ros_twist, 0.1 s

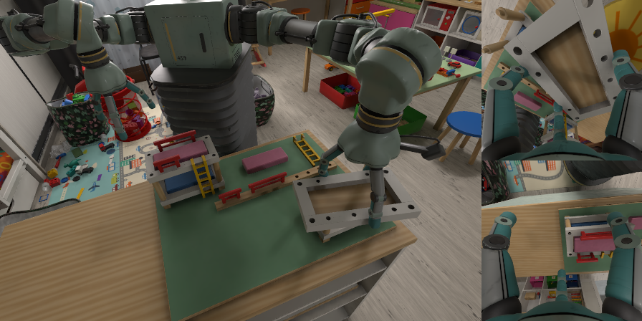R 448 -63 267, 0 0 -100, 0 100 0, 142, tips 0 -82 147, 71 41 147, -71 41 147. L 548 520 221, -1 0 -100, 95 32 -1, 118, tips 0 87 144, 44 -35 149, -45 -35 149. Base. Camera 900 417 611, -68 -25 -69, -25 96 -10

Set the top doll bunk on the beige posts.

right_twist: {linear: {x: 0.000, y: 0.000, z: 0.000}, angular: {x: 0.00, y: 0.00, z: 0.00}}
right_gripper: {position: 0.142}
right_thumb: {thumb_x: 0.000, thumb_y: 0.000, thumb_z: 0.000}
right_index: {index_x: 0.000, index_y: 0.000, index_z: 0.000}
right_middle: {middle_x: 0.000, middle_y: 0.000, middle_z: 0.000}
left_twist: {linear: {x: -0.053, y: 0.170, z: -0.121}, angular: {x: 0.01, y: -0.03, z: 0.65}}
left_gripper: {position: 0.103}
left_thumb: {thumb_x: 0.000, thumb_y: 0.011, thumb_z: -0.001}
left_index: {index_x: 0.015, index_y: -0.009, index_z: 0.000}
left_middle: {middle_x: -0.016, middle_y: -0.009, middle_z: 0.000}
cmd_vel: {linear: {x: 0.000, y: 0.000}, angular: {z: 0.00}}
